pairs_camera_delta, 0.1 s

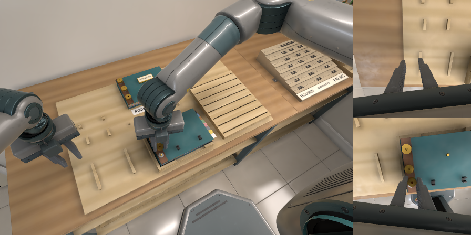R -56 95 646, -6 53 84, 97 -16 17, 23. L -316 123 580, -6 53 84, 80 -48 36, 33. Base. Camera 695, 6 -53 -84

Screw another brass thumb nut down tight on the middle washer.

R: position x=+1 y=+3 z=-2 grip=-23 | L: position x=+0 y=+0 z=+0 | base forward=+0 left=+0 turn_left=+0.0
